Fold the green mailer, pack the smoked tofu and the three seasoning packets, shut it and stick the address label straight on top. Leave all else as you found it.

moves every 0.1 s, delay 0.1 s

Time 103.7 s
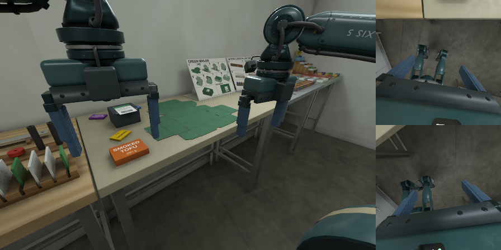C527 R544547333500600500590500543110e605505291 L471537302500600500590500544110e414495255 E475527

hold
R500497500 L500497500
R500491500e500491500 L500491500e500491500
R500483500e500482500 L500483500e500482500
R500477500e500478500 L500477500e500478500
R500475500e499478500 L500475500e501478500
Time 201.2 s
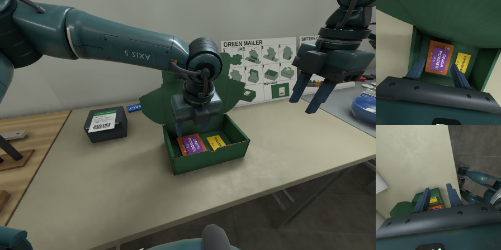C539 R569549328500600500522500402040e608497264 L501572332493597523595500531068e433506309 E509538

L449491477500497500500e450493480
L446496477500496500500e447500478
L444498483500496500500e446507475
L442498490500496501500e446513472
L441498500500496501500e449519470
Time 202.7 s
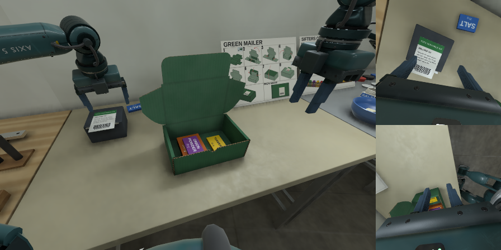C539 R569549328500600500522500402040e608497264 L434567361489597524590500545101e389516290 E509538

L500504560502499501500
L501508557502499501500e539504530
L503513552502499501500e541507528
L505521544
L506527535
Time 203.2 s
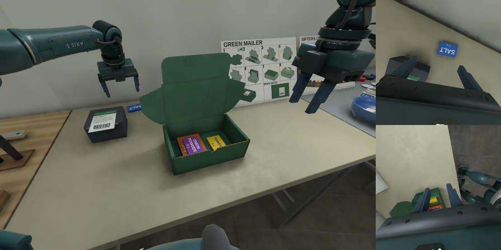C539 R569549328500600500522500402040e608497264 L434571391487596525589500546101e409518307 E509538

L506527527
L505522520
L503513511
hold
hold
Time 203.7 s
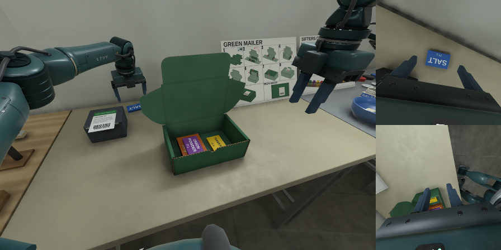C539 R569549328500600500522500402040e608497264 L436581401487596526589500546101e423527315 E509538

hold
L500510502
L500520503
L500525503
L500524503
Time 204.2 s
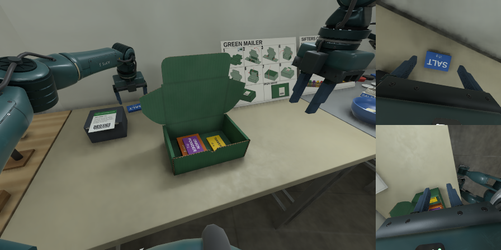C539 R569549328500600500522500402040e608497264 L436587402487596526589500546101e423529315 E509538

L500521501
L501517500
L500510500
hold
hold
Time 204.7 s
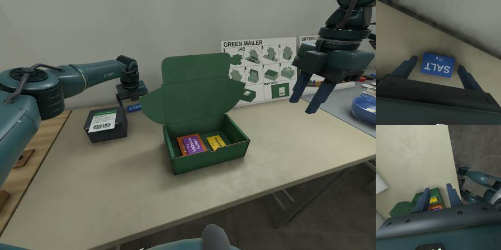C539 R569549328500600500522500402040e608497264 L436596402487596526589500546101e424534316 E509538

L500500500500500500467
hold
hold
hold
hold
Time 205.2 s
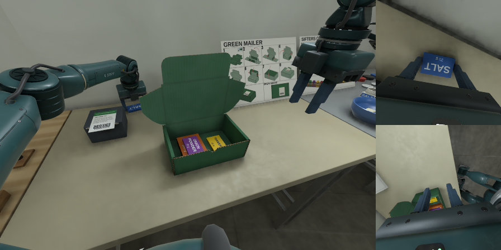C539 R569549328500600500522500402040e608497264 L436596402486596526589500546075e424534316 E509538

hold
hold
L500500500500500500492
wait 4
L500486500
L500472499
L499461494
L498457489
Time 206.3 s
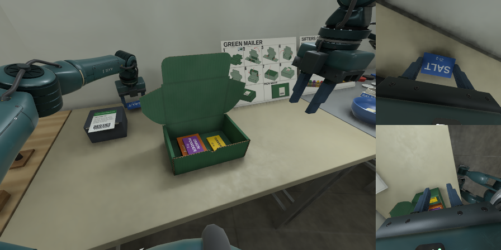C539 R569549328500600500522500402040e608497264 L436592402486596526589500546074e424531316 E509538

L496455478
L494457466
L494469455e458475472
L497484447e457482469
L498494442499501500500
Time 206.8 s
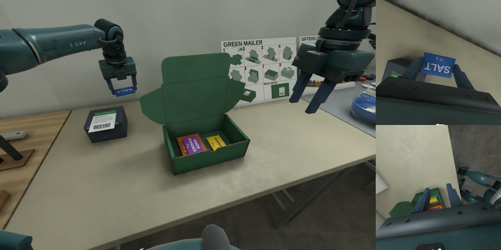C539 R569549329500600500522500402040e608497264 L434568388486595527589500546074e408517306 E509538

L498498440
L499500439499501500500
L502500439499501500500
L507501440499501500500e477504474
L514501442499501500500e484501479
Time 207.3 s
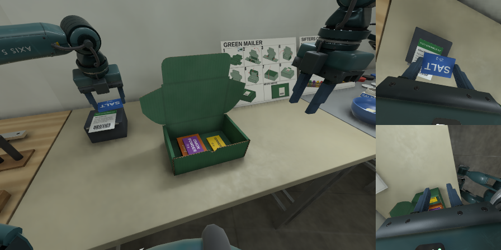C539 R569550328500600500522500402040e608497264 L435566355487595528590499544074e387517288 E509538

L524502446499502500500e495497490
L534502451499503500500e504491500
L544503459499503500500
L552503468499503500500
L557504479499503500500
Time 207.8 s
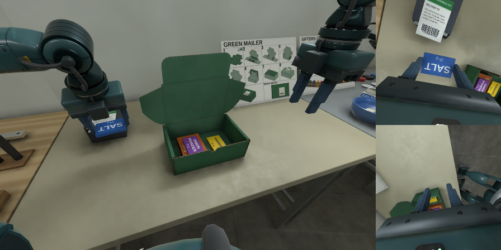C539 R569549329500600500522500402040e608497264 L450566327488595528591500541074e386513285 E509538

L560504488499504500500e550475531
L562504499499504499500e556479530
L561504510499504499500e557487528
L560504519500503499500e557495525
L557505523500503499500e554501521
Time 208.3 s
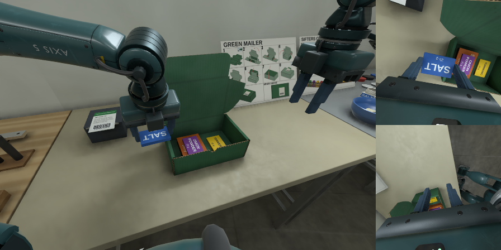C539 R569549328500600500522500402040e608497264 L481568323489595528594501535074e413502301 E509538

L548513522500503499500e546507517
L538523518500503499500
L522531511
L508534504
L502529501
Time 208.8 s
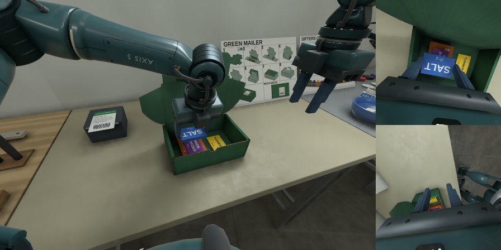C539 R569549328500600500522500402040e608497264 L503577333490596528595501530074e436506310 E509538

L501522500500500499513
L501512500
hold
hold
hold
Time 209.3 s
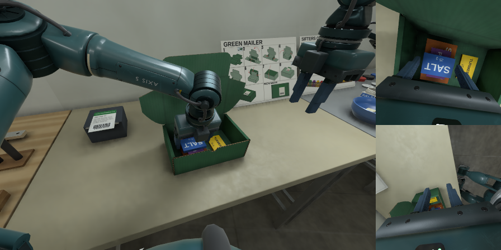C539 R569549328500600500522500402040e608497264 L503586333491596528595500530087e437510312 E509538

hold
L500488500
L499473499
L497461498500499500500
L495457496499495500460e493479488
L489464491498484497460e489481488
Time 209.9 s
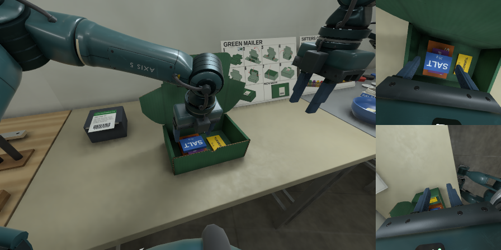C539 R569549328500600500522500402040e608497264 L503576333491596528595500531087e435506310 E509538

L482474487497474495460e484486489
L478480485496469494500e480490489
L477481484495467493500e477491488
L477481484495467493500
L477481484495468494500
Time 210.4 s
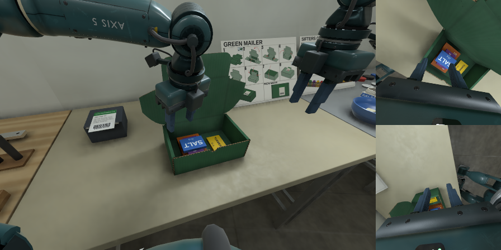C539 R569549328500600500522500402040e608497264 L495562327490598519575495566053e426498303 E509538

L477481484495468494500
L478481485495468493500
L479482486496470494500e475495482
L481484487496474495500e478495482
L487488490497481496500
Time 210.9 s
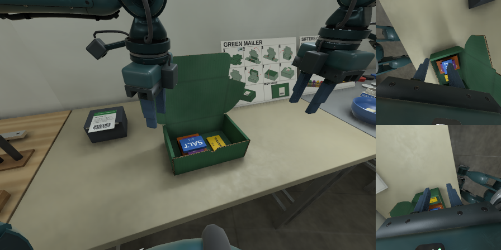C539 R569549328500600500522500402040e608497264 L481550318496600504516497599044e411496294 E509538

L492493494498488498500
L497497498499494500500
hold
L500500500500500500500
hold
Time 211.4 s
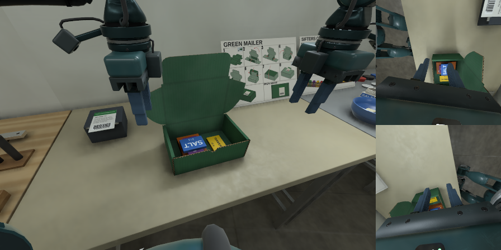C539 R569549328500600500522500402040e608497264 L477547315500600500495500600044e406495291 E509538

hold
B499496505
B499490513
B498484522
B497478529
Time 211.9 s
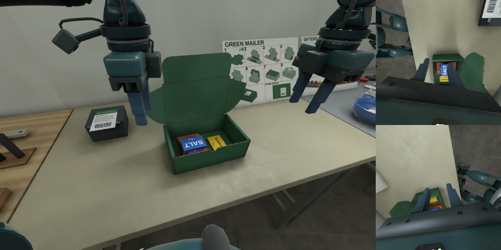C539 R569549328500600500522500402040e609497265 L477547314500600500495500600044e407495290 E509538

B496473536
B496469541
B496467544
B496466546
B496467545
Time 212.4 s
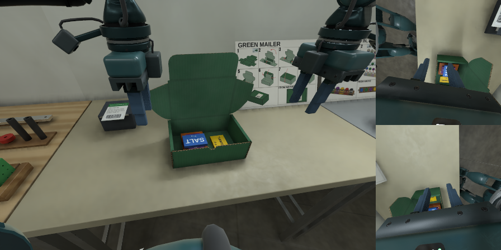C539 R569549328500600500522500402040e608497264 L477547315500600500495500600044e406495291 E509538

B496469542
B496472538
B496476532
B497482525
B499488516
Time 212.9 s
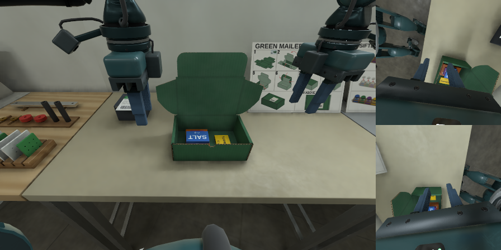C539 R569549329500600500522500402040e609497265 L477547315500600500495500600044e406495289 E509538

B500495507
hold
hold
hold
hold
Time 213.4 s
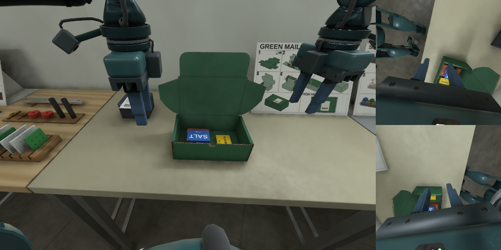C539 R569549328500600500522500402040e608497264 L477547315500600500495500600044e406495291 E509538

R495497510500506500504 L502498511500498500500
R489493522500512500500 L503496524500496500500
R482490536499519500500 L505495538500494500500
R478488545499524500500 L507494549500492500500
R476487548500526500500 L508493554500491500500e528500516
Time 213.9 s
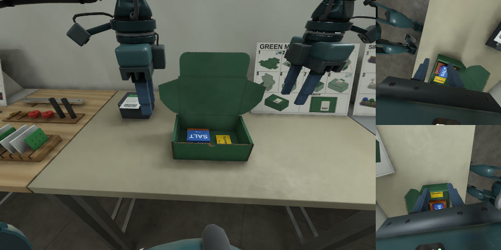C539 R565547338500600499504499400044e600496272 L478545324500600500490500599044e410496294 E509538

R477488545500525500500 L507492554500491500500e532501516
R482490536500520500500 L508492553500491500500e535504517
R487493526501514499500 L508493552500492500500e538507517
R494497514501508500500 L506494541501494500500e533507513
R498499504 L504496527501495500500e524506508
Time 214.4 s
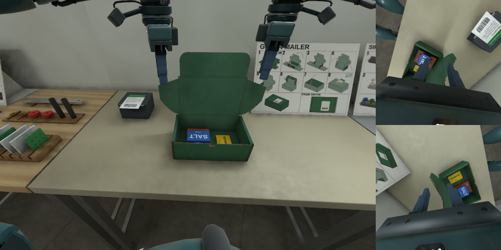C539 R554541359500600499465499406044e575500288 L482541354500600499473501596044e429498303 E509538

L503497514e513503504
L501499505
hold
hold
R501511500501500499500 L500511501502500499500
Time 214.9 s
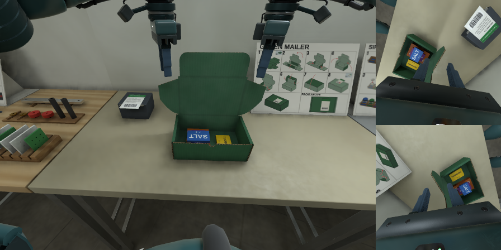C539 R553540360500600499462499407044e573501289 L483540361500600499469501595044e435499306 E509538

R502522500502500499476 L500522501503500499476
R501526499 L500526501
R501524498501501500460 L501524500500500500460
R500518497501502500500 L500518498500498500465
R499510496501504500500 L500510496501496500500
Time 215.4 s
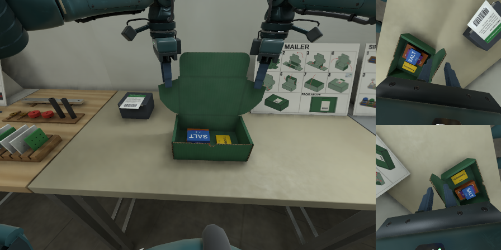C539 R554551359501600502462502407022e579502288 L483550362500600502469499595026e431502307 E509538

R498504495501505500500 L500504495502495500500
R500503496501505500500 L501501495501495500500
R501502497501506500500e502494495 L500501497501494500500
R500502496500509500500 L500501496501491500500
R499502494500515500500 L502501494500485500500
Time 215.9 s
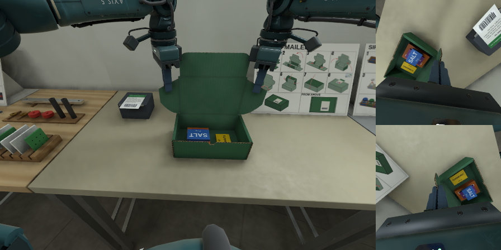C539 R553553357500600504456503410002e582500286 L484553359501600504462497593002e428502306 E509538

R497502492500521500500e507498496 L503501492500479500500e500491495
R496503491500524501500e507498496 L505502491501476499500e501490494
R495503491500526501500e502495495 L506502491501475499500
R494502493500527501500 L506502493500474499500
R494502494499526501500 L507501494500474499500
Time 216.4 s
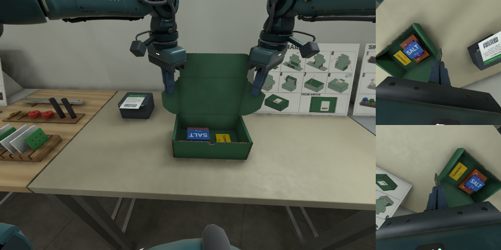C539 R551553354500600506428504430002e585497282 L486553356501600506433496574002e428498304 E509538

R493503494499526501500e501499499 L507502494500474499500
R493503494500526502500e503500499 L507502494501474498500
R493504493502526503500 L507503493503475498500
R493505493505525503500 L507504493505476497500
R494506492506525503500e508495491 L506505493507476496500
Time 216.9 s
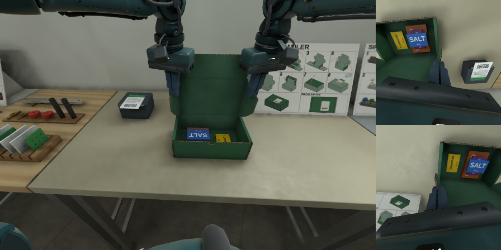C539 R547554350500599511403502478002e586494280 L490554352501599511404498529002e429494301 E509538

R495507492508524503500e510496490 L506506492508476496500
R497510490513518503500e514493484 L504509490514482496500
R499514487518511502500e521494480 L501513487519489497500e491487484
R501517486522506500500e524500481 L499516486523495498500e491490486
R503519486523503499500e523505486 L498518487524498499500e495493491
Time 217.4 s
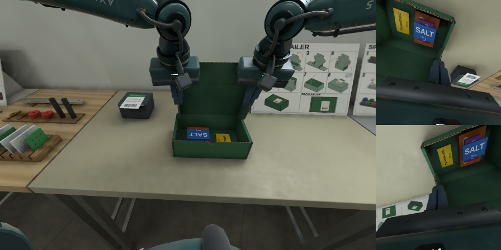C539 R543557345501595531401498511002e593490271 L493557347501595531400503496002e427486293 E509538

R504520486523500498500e521510493 L497518487524500500500e500499499
R504521488523499496500e518517502 L496519488525501501500e510500504
R505522490524499495500e514523511 L496520491525501502500e523501507
R505522492523499496500e512531518 L496520493524502502500e529509516
R504518495519500497500e507529519 L497517495520501502500e524518523
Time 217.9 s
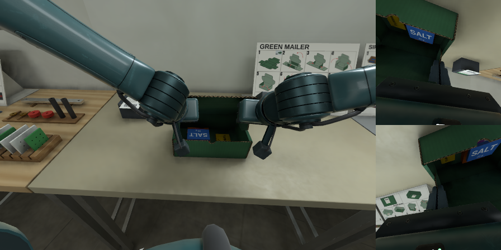C539 R543568337503567574400496507002e603497269 L492568339503567574400505500002e431485293 E509538

R504513498513501498500 L498511497515500500500e516522523
R503503500502501499500 L498501499504499500500e494515513
R503494502491501500500 L498492502492499500500
R503487505483502500500 L497485505484499501500
R503485506480501500500e497478483 L497483507481499501500
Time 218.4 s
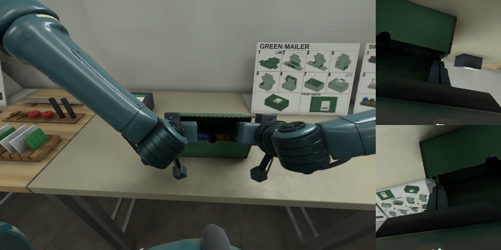C539 R543572335502553584400498504002e605503273 L492572337503554584400502503002e433491299 E509538

R503486506483501500500e496483488 L498485507483499501500
R503490505488501500516e496490494 L498489506488500501516
R503495503493501500500 L498493504494500500500
R501497502
hold
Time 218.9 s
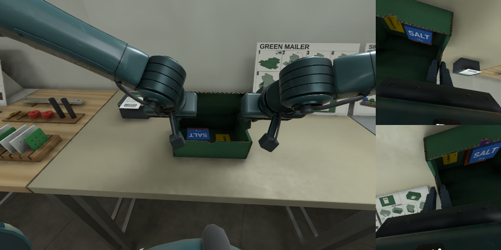C539 R544565338502576564400499505016e604495267 L491565339503576565400501503012e423489295 E509538

R500499501501500500500
L501500500
hold
hold
hold
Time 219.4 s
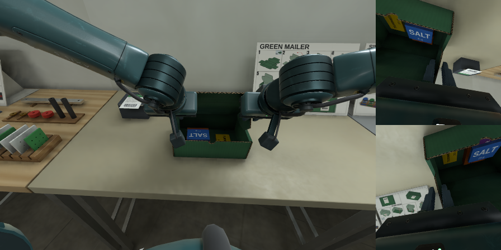C539 R544565338502576565400499505018e603495267 L491565339503576565400501503018e423489295 E509538

R500490490502500500500 L500492492501499500500
R502481481503498500516 L499484483502500501525
R515476476498490502500 L490478476499506506500
R528476477492483504500 L481477474495513511500e471492476
R524482484487485511500 L480477476493518514500e470495476
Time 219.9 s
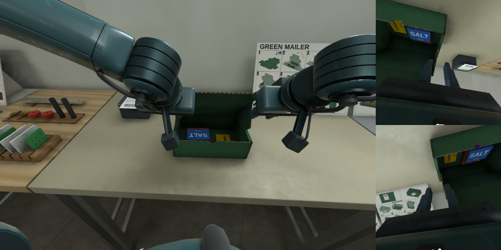C539 R549557330495577564400497495034e611495258 L489557332502576565400496509032e420486290 E509538

R513490492483492519500 L484478479493521517500
R504496497480498524500 L490483486494524518500
R500498498479502526500 L496487491496525518500
R498497499479504526500 L500489493497525517500
R497496499479504527500 L502489493497525517500
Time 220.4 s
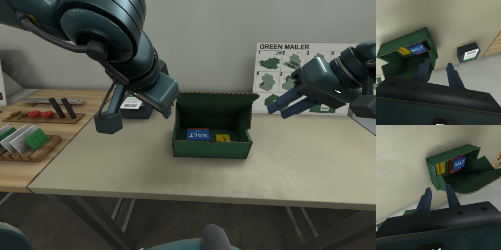C539 R554552326458584535410456496034e624509249 L483547323503583556419469550043e409486282 E509538

R496496500479504527500 L503488494497525517500
R497496501480504526500 L504488494497525516500e502498498
R497495502480504526500 L503489494498523515500
R497494503479504526500e502515507 L502490494499521514500
R497494504479504527500e501514508 L502493496498516510500
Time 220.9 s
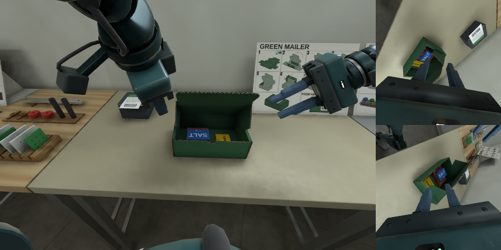C539 R552550327422562510442423527034e627519253 L484541320503586551462453580043e409485282 E509538

R497494504479505527500 L501496498499510507500
R498493504479505526500 L501498499
R499492504480504526500 L501499500500501501500
R500493505482503524500 L500499500
R500494505484503521500
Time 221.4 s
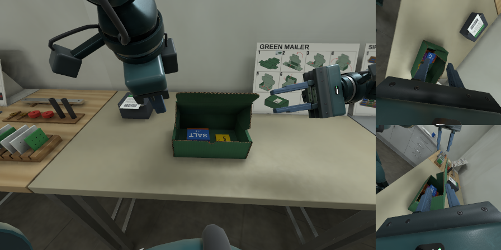C539 R551547329403524502482422559034e627529257 L485539319502586550477451584043e410485282 E509538

R500496503488502515500
R500498502493502508500
R500499501497501504500
hold
hold
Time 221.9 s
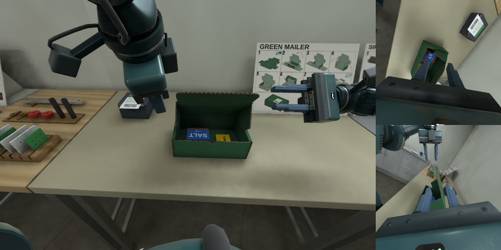C539 R551545331400500504503433574034e628534257 L485539319502587550477452584043e410485282 E509538

R491499500499500500500
R482498501499501500486
R476498502499501499500
R475499502
R478500501499500500500
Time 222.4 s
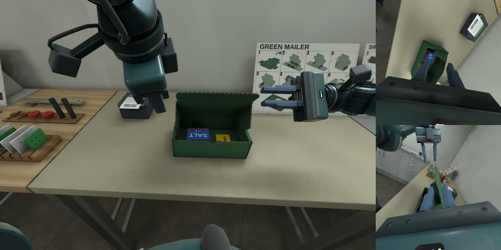C539 R543544331400500504503434575020e627534259 L485539319502587550477452584043e410485282 E509538

R482501501499500500480e496498507
R489500501e497495504
hold
L500500500
R500501499501500501500
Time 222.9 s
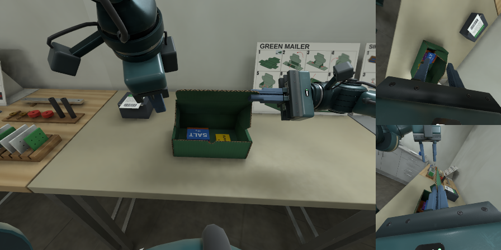C539 R536544332400501504503435576002e625532263 L485539319502587550477452584043e410485282 E509538

R500502498506500500500
R500505496513500500500
R500507495520500500500
R500510494525500499500
R500511494528500499500
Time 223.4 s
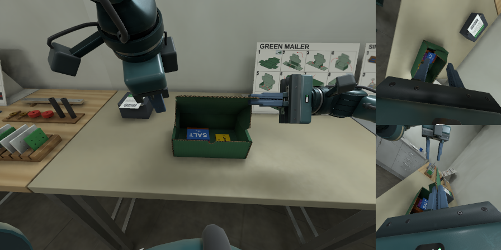C539 R536546330400501504502419559002e626534262 L485539319502587550477452584043e410485282 E509538

R500512495529501499500
R500511495530501499500
R500512496529500499500
R500512497529500499500e501508498
R501512497529500499500
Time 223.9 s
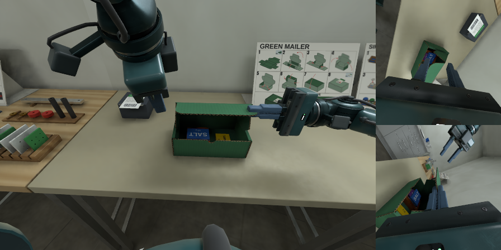C539 R536552327400501505500401514002e627541259 L485539319502587550477452584043e410485282 E509538

R501512498529500499500
R501512499529500499500
R500512501530500499500
R500512501529501499500
R500512502529501499500
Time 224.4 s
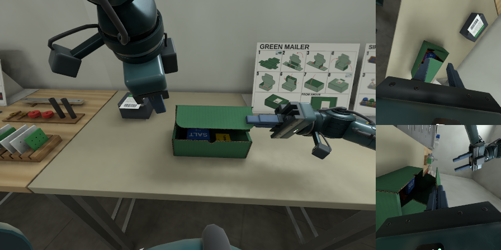C539 R536559326400500504498408461002e627547259 L485539319502587550477452584043e410485282 E509538

R500510503528500499500
R500508502522500499500e498505503
R500506500515500499528
R501500497509500500500
R503496493 L502500500
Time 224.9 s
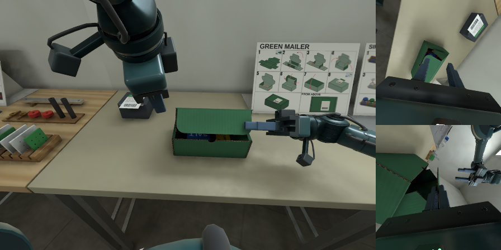C539 R536563327400500504496433426006e627551259 L485539319502587550477452584043e410485282 E509538

R512495494 L511501504499502501500
R521496495 L522501509499504502500
R528498497 L537502514499505503500
R529500498501499498500 L549503518499507504500
R521501502504497492500 L554504520499508504500e553498518
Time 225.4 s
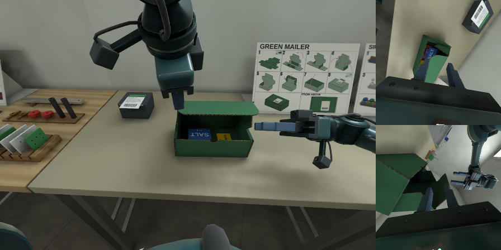C539 R546562324400500505496436424030e629550253 L497540323501587548484452586043e419484287 E509538

R511503506508495484500 L554503520499509504500e553501515
R504504509512492478500 L553503520498509504500e553506514
R503505512514491475500 L550503519498508503500
R504506514514491474500 L539503515499506502500
R505505514515491474500 L525502509500504501500
